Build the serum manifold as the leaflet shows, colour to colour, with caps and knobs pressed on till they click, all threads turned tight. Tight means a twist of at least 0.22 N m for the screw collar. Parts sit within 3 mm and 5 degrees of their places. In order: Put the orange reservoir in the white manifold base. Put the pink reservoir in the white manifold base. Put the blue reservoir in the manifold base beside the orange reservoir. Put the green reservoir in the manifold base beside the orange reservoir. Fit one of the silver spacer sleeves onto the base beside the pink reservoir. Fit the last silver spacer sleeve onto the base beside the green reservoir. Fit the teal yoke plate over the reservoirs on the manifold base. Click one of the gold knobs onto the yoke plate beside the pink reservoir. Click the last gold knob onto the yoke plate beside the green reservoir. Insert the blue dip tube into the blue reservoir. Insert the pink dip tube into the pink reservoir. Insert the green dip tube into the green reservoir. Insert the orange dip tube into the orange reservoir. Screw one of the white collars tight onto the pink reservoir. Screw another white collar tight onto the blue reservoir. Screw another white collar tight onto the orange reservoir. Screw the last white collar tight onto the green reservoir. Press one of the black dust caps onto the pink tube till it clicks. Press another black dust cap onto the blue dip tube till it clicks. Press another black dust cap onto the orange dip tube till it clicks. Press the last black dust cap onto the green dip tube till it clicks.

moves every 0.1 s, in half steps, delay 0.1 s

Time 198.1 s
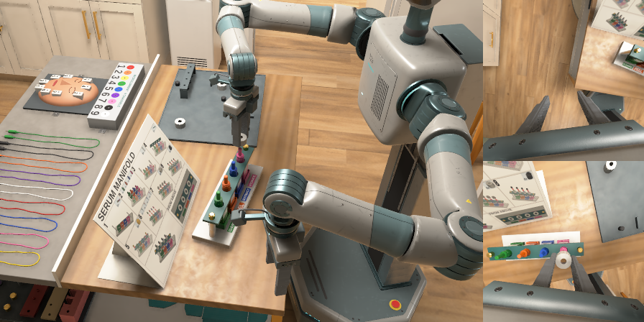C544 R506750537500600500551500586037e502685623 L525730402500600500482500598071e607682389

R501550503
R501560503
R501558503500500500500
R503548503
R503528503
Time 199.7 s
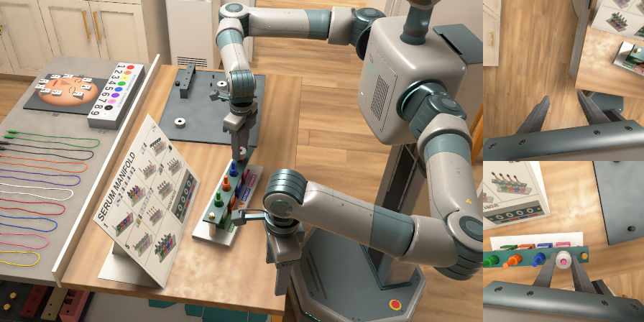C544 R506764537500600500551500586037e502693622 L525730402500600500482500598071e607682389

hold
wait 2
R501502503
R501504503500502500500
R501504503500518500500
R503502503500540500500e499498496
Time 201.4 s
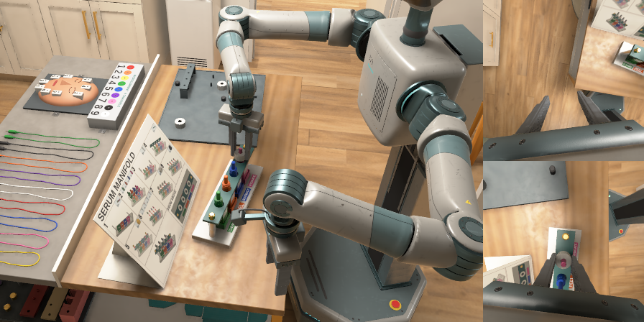C544 R506766537500600500593500462037e502696622 L525730402500600500482500598071e606682389

R501500503499650502500
R501500503499650502500
R501500503500648500500
R501500503502648501500
R501500503502648501500
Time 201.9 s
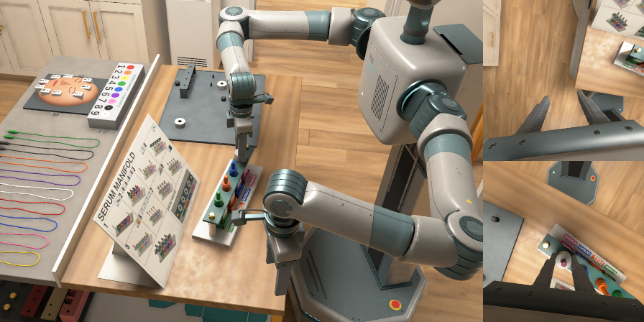C544 R506766537500600499506499400037e502697623 L525730402500600500482500598071e607682389

R501500503502648501500e499502489
R501500503502648501500
R501500503502642501500
R501500503502604501500
hold
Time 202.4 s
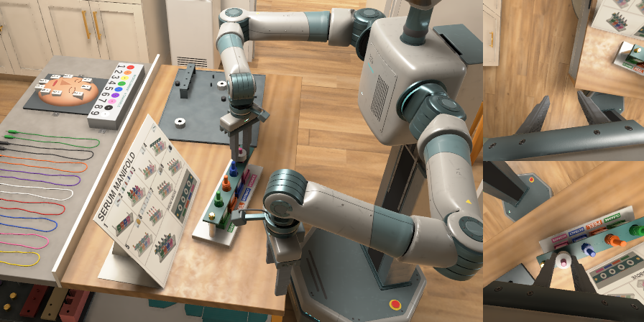C544 R506766537500600500425500434037e502698622 L525730402500600500482500598071e607682389

R501500503500524500500
hold
hold
hold
R501500503500482500511
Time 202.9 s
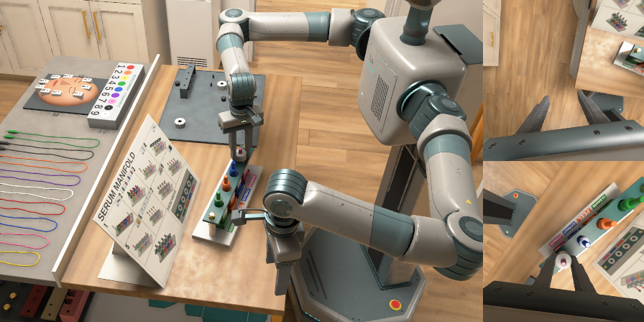C544 R506766537500600500407500464037e502698622 L525730402500600500482500598071e607682389

R501500503500460500500
R501500503500424500500
R501498503500392500500
R501496503500368500500
R501496503499356502500e499488496
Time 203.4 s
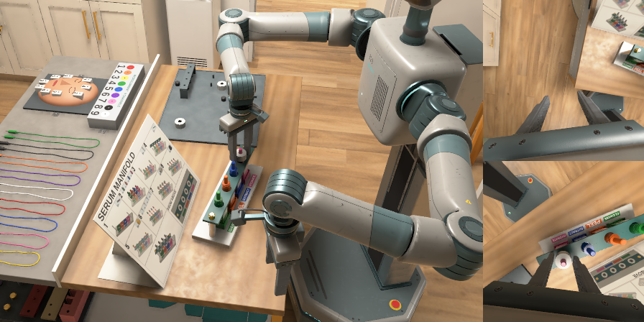C544 R506767537500600500430500429048e502698622 L524730402500600500482500598071e607682389

R501498503499352502500
R501498503500352500500
R501498503500352500500
R501498503498350499500
R501498503498350499500
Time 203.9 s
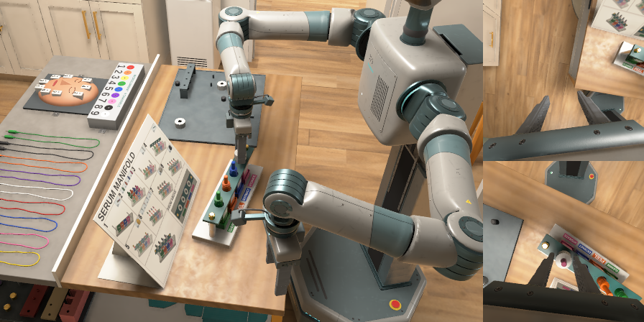C544 R506766537500600501522501403048e502696622 L525730402500600500482500598071e607682389

R501498503498350499500
R504498501500352500500e499492496
R504498501500352500500
R504498501500352500500
R501500503500350500500
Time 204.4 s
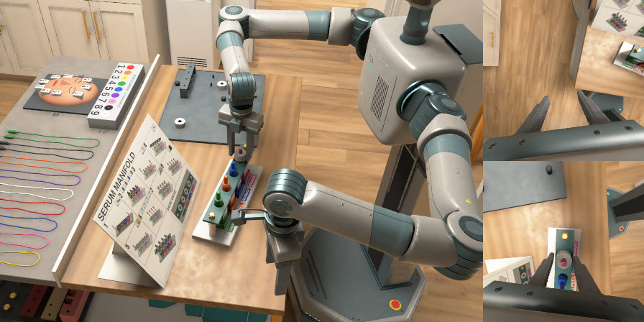C544 R506766537500600500595500468048e502695622 L524730402500600500482500598071e607682389

R501500504500350500500
R501498504500352500500
R501498503500352500500e499494496
R501498503500352500500
R502498501500350500500
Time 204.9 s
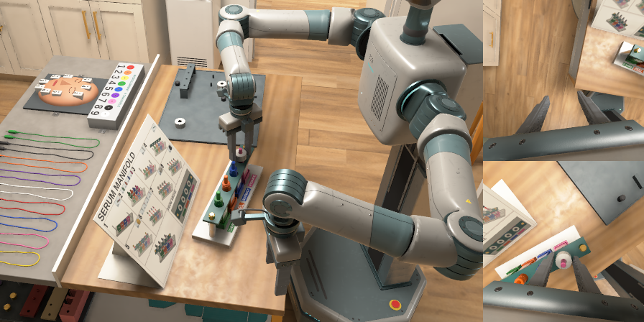C544 R506767537500600500577500564048e502695622 L525730402500600500482500598071e607682389

R501498503498350499500
R503498503498350499500
R503498503500352500500e499492497
R503498503500352500500
R502498501500352500500
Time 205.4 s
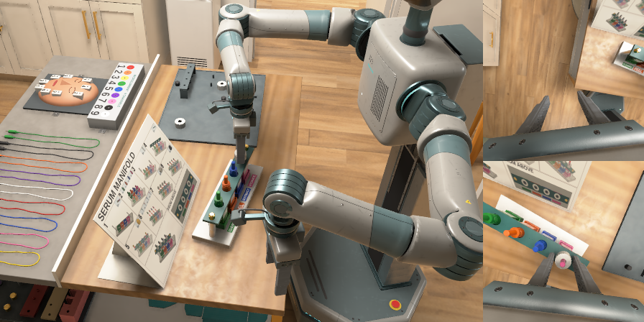C544 R506767537500600500486500599048e502694623 L524730402500600500482500598071e607682389

R501498503500352500500
R501498503500350500500
R501498503500350500500
R501500503500358500500e500496494
R501500503500396500500
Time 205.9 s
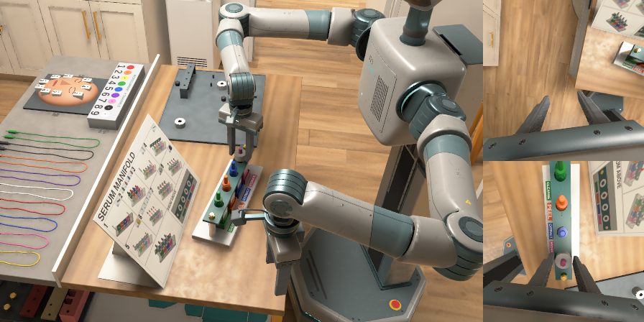C544 R506766537500600500408500540048e502693622 L525730402500600500482500598071e607682389

hold
hold
R501498503
hold
hold
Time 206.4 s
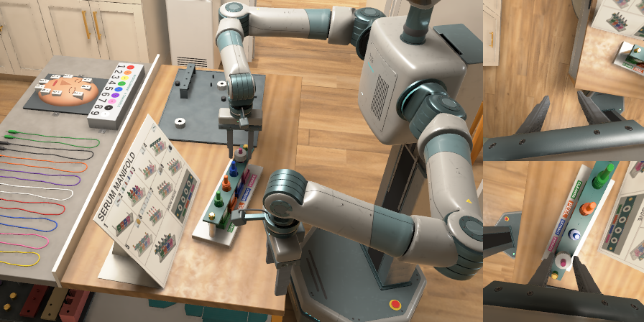C544 R506767537500600500400500505048e502693622 L525730402500600500482500598071e607681389

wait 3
R501498503500516500460
R503500503500538500460
R503500503500576500460
R503500503499610502490
R503502503500634500490
